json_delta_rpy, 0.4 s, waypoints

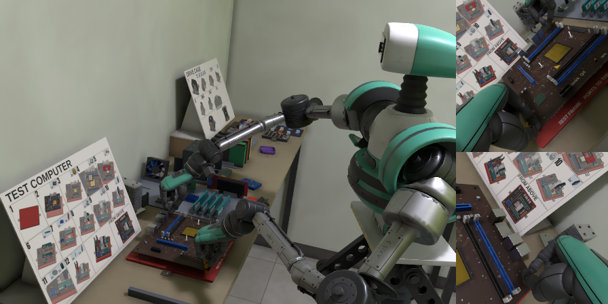R 581 -236 867, 4 2 -100, 96 26 4, 0, tips 23 47 119, 17 51 123, 7 45 62, -10 42 56, -22 42 51. L 442 14 866, 2 -3 -100, -88 48 -3, 0, tips 10 -40 123, 18 -44 121, 6 -45 63, -10 -43 56, -22 -42 51. Base. Camera 435 1057 1565, -1 -94 -35, -99 -3 10

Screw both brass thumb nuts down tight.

{"right": {"position": {"x": 1.1, "y": -7.8, "z": -0.1}, "rotation": {"roll": -0.8, "pitch": 0.5, "yaw": -0.5}, "thumb": {"thumb_x": -6.6, "thumb_y": -8.1, "thumb_z": 1.0}, "index": {"index_x": -0.7, "index_y": 3.0, "index_z": 0.4}, "middle": {"middle_x": 0.0, "middle_y": -1.0, "middle_z": 7.0}, "ring": {"ring_x": 0.2, "ring_y": -1.5, "ring_z": 4.2}, "little": {"little_x": 1.0, "little_y": -2.0, "little_z": 3.0}}, "left": {"position": {"x": 7.0, "y": 5.5, "z": 8.7}, "rotation": {"roll": 0.5, "pitch": -0.5, "yaw": 0.4}, "thumb": {"thumb_x": 3.9, "thumb_y": 1.9, "thumb_z": 0.9}, "index": {"index_x": -1.0, "index_y": -9.0, "index_z": 4.9}, "middle": {"middle_x": 0.0, "middle_y": 1.0, "middle_z": 12.0}, "ring": {"ring_x": 0.0, "ring_y": 3.0, "ring_z": 10.0}, "little": {"little_x": 1.0, "little_y": 3.0, "little_z": 9.0}}, "base": {"forward": 0.0, "left": -0.1, "turn_left": 0.0}}
